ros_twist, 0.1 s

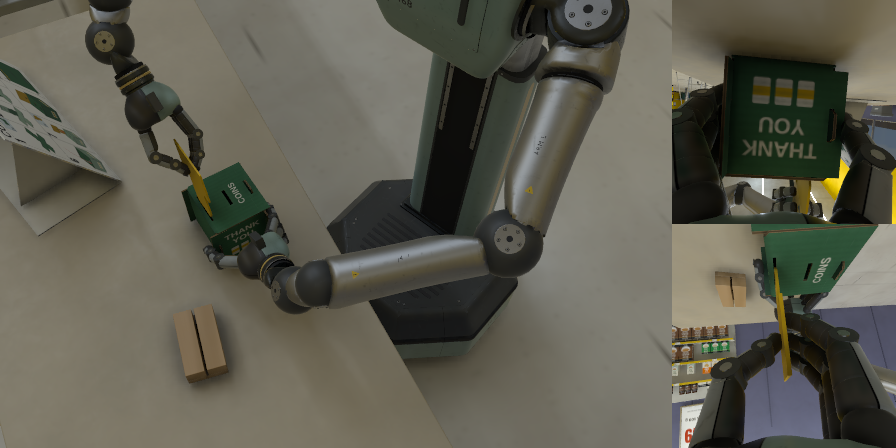R 552 -179 213, 10 74 -67, -98 19 6, 0, tips 0 -9 145, 23 7 146, 0 6 146, -23 5 146. L 538 -89 58, -23 -84 -49, 97 -26 -1, 109, tips 0 63 146, 23 -58 146, 0 -63 147, -23 -67 148. Camera 937 495 1198, -40 -35 -85, -66 75 0

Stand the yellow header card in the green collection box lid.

right_twist: {linear: {x: 0.000, y: -0.001, z: -0.017}, angular: {x: 0.00, y: 0.00, z: 0.00}}
right_gripper: {position: 0.000}
right_thumb: {thumb_x: 0.000, thumb_y: 0.000, thumb_z: 0.000}
right_index: {index_x: 0.000, index_y: 0.000, index_z: 0.000}
right_middle: {middle_x: 0.000, middle_y: 0.000, middle_z: 0.000}
right_ring: {ring_x: 0.000, ring_y: 0.000, ring_z: 0.000}
left_twist: {linear: {x: 0.000, y: 0.000, z: 0.000}, angular: {x: 0.00, y: 0.00, z: 0.00}}
left_gripper: {position: 0.094}
left_thumb: {thumb_x: 0.000, thumb_y: 0.000, thumb_z: 0.000}
left_index: {index_x: 0.000, index_y: 0.000, index_z: 0.000}
left_middle: {middle_x: 0.000, middle_y: 0.000, middle_z: 0.000}
left_ring: {ring_x: 0.000, ring_y: 0.000, ring_z: 0.000}
